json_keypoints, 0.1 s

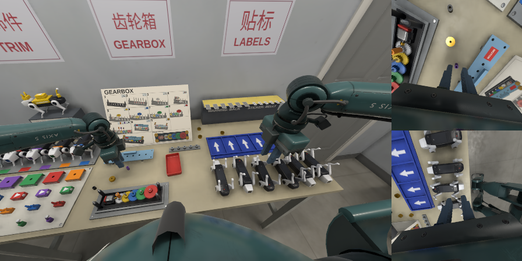R 331 -272 202, -1 0 -100, -100 -8 1, 21. L 477 259 65, 0 1 -100, 97 25 0, 22. Base. Head -8 42. Camera 112 -12 536, 74 -10 -67, -14 -99 0
{"right": {"points": [331.4, -272.2, 322.2, 351.5, -270.5, 202.0, 310.2, -273.9, 202.3]}, "left": {"points": [476.1, 258.3, 185.4, 496.8, 264.4, 65.5, 456.2, 253.9, 65.3]}, "base": [0.0, 0.0, 0.000], "head": [-0.139, 0.731]}

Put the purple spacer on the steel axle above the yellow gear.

{"left": {"points": [478.5, 253.5, 173.4, 499.1, 259.5, 53.5, 458.6, 249.0, 53.3]}, "base": [0.1, 0.0, 0.000], "head": [-0.140, 0.729]}
